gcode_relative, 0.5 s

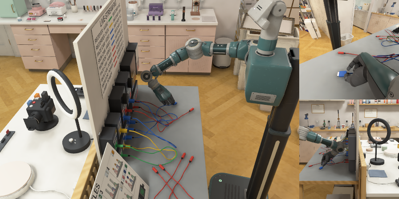R 490 -99 37, -36 -38 -85, -71 70 -2, 4, tips 15 33 123, 16 60 124, 6 44 74, -10 41 65, -21 39 59. Base. Camera 226 1166 972, 25 -77 -58, -96 -28 -3

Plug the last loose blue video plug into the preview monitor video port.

G91 G1 X2.8 Y3.0 Z-1.0 A-0.2 B-1.9 C9.1 S7.3
M100 (thumb) 0.0 -0.2 0.3
M100 (index) -0.1 0.6 -0.3
M100 (middle) 0.1 0.0 -0.3
M100 (ring) 0.0 0.8 0.1
M100 (little) -0.7 0.0 0.4
